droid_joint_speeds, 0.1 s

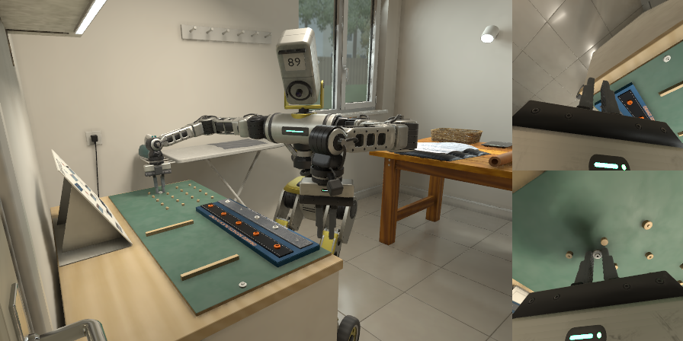R joints 80 92 -92 83 -82 76 -72, 347 -565 823, 6 10 -99, -88 48 0, 17. L joints 97 43 -93 63 94 -95 -139, 555 335 931, 0 0 -100, 37 -93 0, 14. Torso joints 335. Base. Camera 1158 608 1245, -77 -59 -25, -60 80 -4

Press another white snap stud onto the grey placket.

[0.14, 0.04, 0.25, 0.10, -0.07, 0.38, 0.12, 1.00, 0.00, -0.01, 0.00, -0.01, 0.00, 0.00, 0.00, 0.88, 0.000, 0.000, 0.000, 0.00]
